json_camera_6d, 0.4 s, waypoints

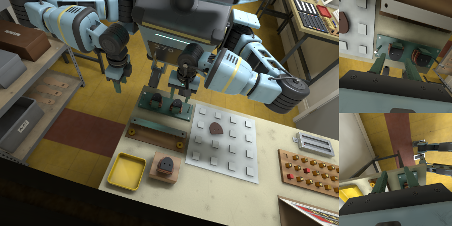R -197 -113 682, -15 53 84, 23 -80 55, 46. L 42 -65 711, -13 53 84, -96 -26 2, 53. Base. Camera 650, 15 -53 -84
{"right": {"position": [-0.197, -0.113, 0.682], "rotation": [-0.961, -0.275, 0.004, 0.232, -0.803, 0.548], "gripper": 0.046}, "left": {"position": [0.042, -0.065, 0.711], "rotation": [-0.233, 0.803, -0.549, -0.964, -0.264, 0.022], "gripper": 0.053}, "base": [0.000, 0.000, 0.000]}

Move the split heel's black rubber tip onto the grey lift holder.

{"right": {"position": [-0.201, -0.116, 0.683], "rotation": [-0.962, -0.273, -0.001, 0.228, -0.804, 0.549], "gripper": 0.046}, "left": {"position": [0.042, -0.061, 0.716], "rotation": [-0.233, 0.805, -0.545, -0.963, -0.267, 0.016], "gripper": 0.053}, "base": [-0.001, 0.000, 0.000]}
